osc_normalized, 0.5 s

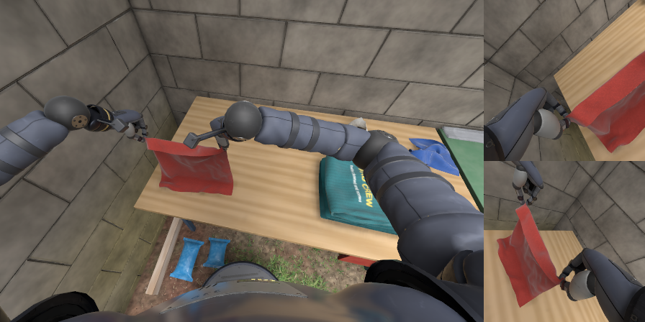R 483 21 1060, 3 1 -100, 93 36 3, 0, tips 10 42 122, 17 53 124, 7 45 63, -10 43 56, -22 42 51. L 565 285 1035, 3 -1 -100, -93 37 -3, 0, tips 14 -43 122, 17 -53 125, 7 -45 63, -10 -43 56, -22 -42 51. Base. Head -5 55. Camera 122 -6 1496, 57 -5 -82, -9 -100 0

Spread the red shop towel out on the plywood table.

[0.294, -0.090, -0.299, 0.033, -0.111, -0.118, 1.00, 0.000, 0.000, 0.000, 0.000, 0.000, 0.000, 0.000, 0.000, 0.000, 0.000, 0.000, 0.000, 0.000, 0.000, 0.000, 0.294, -0.087, -0.301, -0.043, -0.104, -0.003, 1.00, 0.000, 0.000, 0.000, 0.000, 0.000, 0.000, 0.000, 0.000, 0.000, 0.000, 0.000, 0.000, 0.000, 0.000, 0.000, 0.000, 0.000, 0.000, 0.000, 0.000]
